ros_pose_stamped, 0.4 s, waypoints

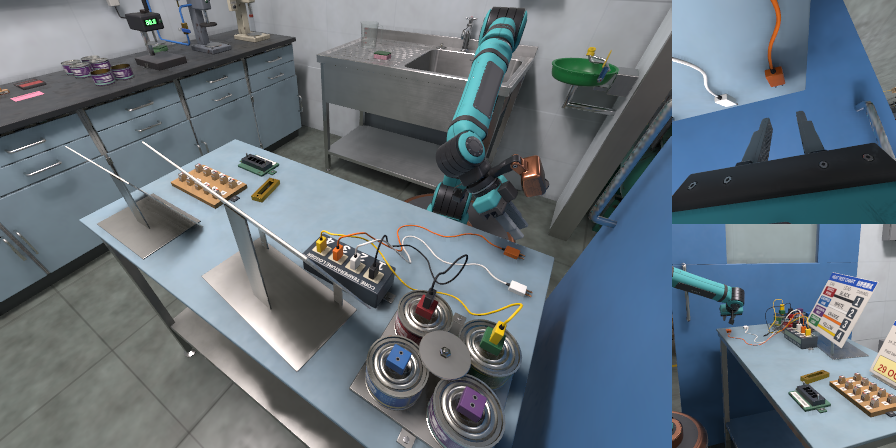R 400 352 82, -21 76 -62, -96 -27 0, 35. Base. Camera 1059 502 584, -45 -59 -67, -78 63 -2
pose: {position: {x: 0.4001, y: 0.3519, z: 0.0817}, orientation: {x: -0.715, y: 0.546, z: 0.348, w: 0.264}}
gripper: {position: 0.0347}
base: {forward: 0.0000, left: 0.0000, turn_left: 0.000}

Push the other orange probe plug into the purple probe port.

pose: {position: {x: 0.3994, y: 0.3536, z: 0.0172}, orientation: {x: -0.713, y: 0.549, z: 0.347, w: 0.265}}
base: {forward: 0.0001, left: 0.0000, turn_left: 0.000}
